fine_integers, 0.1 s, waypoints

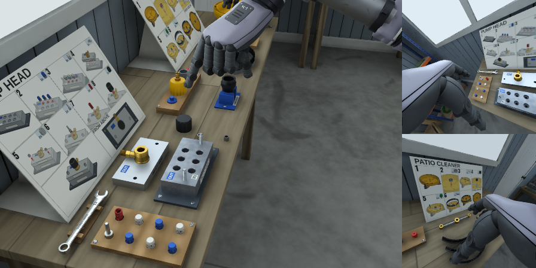R 554 -177 1076, 28 18 -94, 62 -78 3, 96, tips 15 -12 123, 26 105 124, 5 106 125, -16 106 122, -40 102 103. L 462 465 1162, 6 2 -100, -71 -70 -5, 72, tips 15 12 123, 26 -105 125, 5 -44 74, -11 -40 66, -27 -38 60. Base. Camera 339 1052 1474, 21 -78 -59, -97 -26 0
55389,-17662,107633,-28484,-10084,-5004,9600,1504,-1204,12307,2592,10542,12444,500,10633,12532,-1610,10618,12174,-3972,10202,10318,46215,46462,116244,-28609,11960,-708,7162,1498,1228,12298,2589,-10515,12454,500,-4354,7408,-1128,-3989,6628,-2706,-3773,5984,0,0,0

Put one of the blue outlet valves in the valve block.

55376,-17645,107621,-28430,-10034,-4998,9600,1499,-1201,12307,2592,10539,12445,500,10631,12533,-1610,10615,12175,-3972,10200,10320,48074,47935,115058,-26558,16359,317,7143,1500,1195,12310,2592,-10540,12445,500,-4353,7398,-1118,-3991,6618,-2675,-3780,5976,15,61,0
